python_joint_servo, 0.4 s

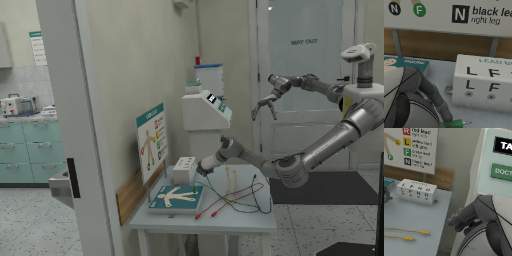R joints 64 85 -45 124 -98 59 -111, 525 -192 277, 0 42 -91, 100 0 0, 104, tips 9 -10 133, 25 112 135, 6 113 135, -11 113 131. L joints 50 39 -54 89 25 -58 106, 807 155 61, 28 -50 -82, -85 -53 3, 0, tips 18 -40 122, 20 -61 123, 7 -48 68, -11 -46 60. Torso joints 657. Base. Camera 392 1563 652, 31 -92 -23, -95 -30 -8
right.servo_j([1.109, 1.475, -0.788, 2.158, -1.714, 1.033, -1.942])
right.gripper.move(0.104)
right.move_thumb(0.009, -0.010, 0.133)
right.move_index(0.025, 0.112, 0.135)
right.move_middle(0.006, 0.113, 0.135)
right.move_ring(-0.011, 0.113, 0.131)
left.servo_j([0.872, 0.689, -0.946, 1.546, 0.438, -1.020, 1.858])
left.gripper.move(0.000)
left.move_thumb(0.018, -0.040, 0.122)
left.move_index(0.020, -0.061, 0.123)
left.move_middle(0.007, -0.048, 0.068)
left.move_ring(-0.011, -0.046, 0.060)
torso.move(0.657)
base.move(0.000, 0.000, 0.000)

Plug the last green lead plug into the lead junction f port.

right.servo_j([1.106, 1.475, -0.789, 2.159, -1.716, 1.032, -1.941])
right.move_middle(0.007, 0.113, 0.135)
left.servo_j([0.955, 0.517, -0.909, 1.481, 0.385, -1.437, 2.202])
left.move_thumb(0.020, -0.060, 0.112)
left.move_index(0.023, -0.042, 0.113)
torso.move(0.658)
